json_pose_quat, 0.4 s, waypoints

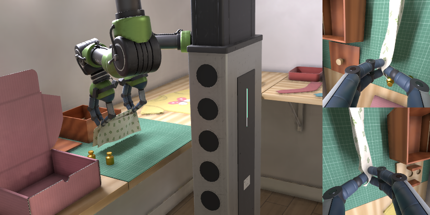R 317 -79 112, 31 4 -95, 95 -2 31, 0, tips 0 -21 143, 12 -8 143, -12 -7 143. L 315 96 113, 31 -3 -95, -95 -4 -30, 0, tips 0 20 143, 12 7 143, -12 7 143. Base. Camera -636 1081 551, 55 -78 -29, -83 -56 -6
{"right": {"position": [0.317, -0.079, 0.112], "rotation": [0.095, 0.704, 0.693, 0.125], "gripper": 0.000, "thumb": [0.000, -0.021, 0.143], "index": [0.012, -0.008, 0.143], "middle": [-0.012, -0.007, 0.143]}, "left": {"position": [0.315, 0.096, 0.113], "rotation": [0.095, -0.709, 0.688, -0.123], "gripper": 0.000, "thumb": [0.000, 0.020, 0.143], "index": [0.012, 0.007, 0.143], "middle": [-0.012, 0.007, 0.143]}, "base": [0.000, 0.000, 0.000]}

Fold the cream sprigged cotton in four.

{"right": {"position": [0.289, -0.080, 0.080], "rotation": [0.128, 0.697, 0.687, 0.157], "thumb": [0.000, -0.019, 0.143], "index": [0.012, -0.009, 0.142], "middle": [-0.012, -0.008, 0.142]}, "left": {"position": [0.287, 0.096, 0.081], "rotation": [0.131, -0.705, 0.679, -0.156], "thumb": [0.000, 0.017, 0.142], "index": [0.012, 0.009, 0.142], "middle": [-0.012, 0.009, 0.142]}, "base": [0.001, 0.001, 0.000]}
